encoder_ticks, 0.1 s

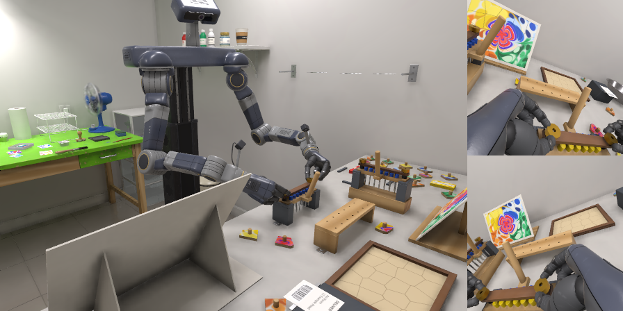R joints 42 24 -51 78 68 -40 18, 593 -78 108, 15 87 -46, 99 -17 0, 8, tips 13 32 123, 17 65 126, 6 45 63, -10 43 56, -22 41 51. L joints 47 27 -59 78 72 -38 19, 594 89 108, 15 -87 -47, -99 -17 0, 5, tips 14 -33 123, 16 -60 124, 6 -45 62, -10 -43 56, -22 -42 51. Torso joints 612. Base. Camera 1140 -816 509, -69 66 -29, 69 72 -1
2521,2325,1465,2936,2823,1591,2253,8,13,32,123,17,65,126,6,45,63,-10,43,56,-22,41,51,2587,2359,1372,2935,2864,1618,2261,5,14,-33,123,16,-60,124,6,-45,62,-10,-43,56,-22,-42,51,612,0,0,2048

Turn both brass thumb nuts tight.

2519,2322,1465,2938,2818,1598,2257,0,22,63,110,21,32,109,6,44,62,-10,44,55,-21,41,52,2583,2359,1372,2935,2864,1622,2263,0,14,-34,123,16,-59,124,6,-45,62,-10,-43,56,-21,-41,51,612,0,0,2048
